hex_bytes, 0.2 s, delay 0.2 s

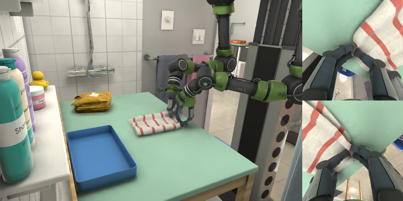R 116 421 977, 1 100 -3, 38 2 93, 5, tips 0 -17 145, 12 4 147, -12 6 147. L 156 420 876, -3 100 5, -88 -5 48, 0, tips 0 11 146, 12 -5 146, -12 -4 147. Base. Camera 1238, 1 34 94, 100 -3 0

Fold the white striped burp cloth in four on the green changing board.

800800800800800800FFF8008E479780076179D80077C7A8800800800800800800FFF8007297978008797B78008967A9800800800
